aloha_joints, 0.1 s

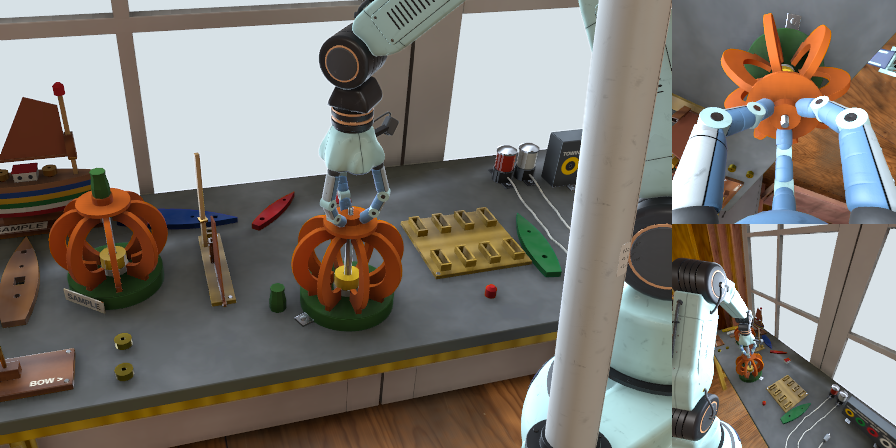R joints -26 13 115 -7 46 -135, 371 176 174, 1 -3 -100, -97 25 -1, 25, tips 0 -19 147, 18 11 146, -18 11 146. Torso joints 278. Base. Camera -351 691 737, 69 -47 -55, -55 -84 3
[-0.455, 0.228, 2.006, -0.122, 0.797, -2.350, 0.18, 0.000, -0.019, 0.147, 0.018, 0.011, 0.146, -0.018, 0.011, 0.146, 0.278, 0.000, 0.000, 0.000]

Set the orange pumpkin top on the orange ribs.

[-0.455, 0.228, 2.007, -0.122, 0.796, -2.350, 0.08, 0.000, -0.019, 0.146, 0.017, 0.011, 0.146, -0.018, 0.011, 0.145, 0.278, 0.000, 0.000, 0.000]
